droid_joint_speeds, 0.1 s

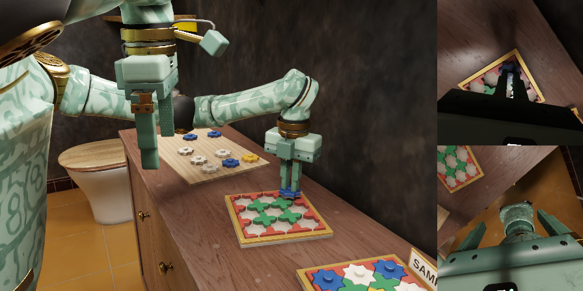R joints 136 13 -89 105 -96 110 -123, 412 3 1000, 0 0 -100, 0 -100 0, 110. L joints 80 29 -47 74 112 -140 -39, 638 257 803, -1 0 -100, 83 -56 -1, 12. Torso joints 167. Base. Camera 515 -450 1169, -5 93 -36, 100 4 -3

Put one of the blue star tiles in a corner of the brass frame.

[0.00, 0.00, 0.00, 0.00, 0.00, 0.00, 0.00, 0.00, -0.03, 0.00, 0.01, 0.03, 0.00, 0.00, -0.07, 1.00, 0.000, 0.000, 0.000, 0.00]
